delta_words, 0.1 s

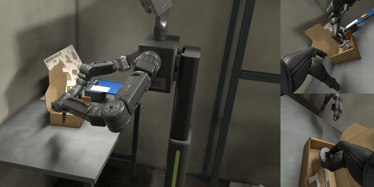R -304 745 1516, 0 100 1, -64 1 -77, 4, tips 13 28 104, 15 50 105, 5 38 53, -9 36 47, -18 35 43. L -332 697 1312, -15 94 31, 40 35 -85, 81, tips 12 11 103, 20 -89 104, 6 -89 105, -9 -34 56, -18 -33 51. Base. Camera 1699, 3 39 92, 100 -7 0

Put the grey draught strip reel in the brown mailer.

R right 1 down 52 near 2 tipaway 0 close 4t502516495i502485494m500500500r500500500l500500500 L away 1 tipaway 0t500499501i500500500m500500500r500500501l500500500 B500500500
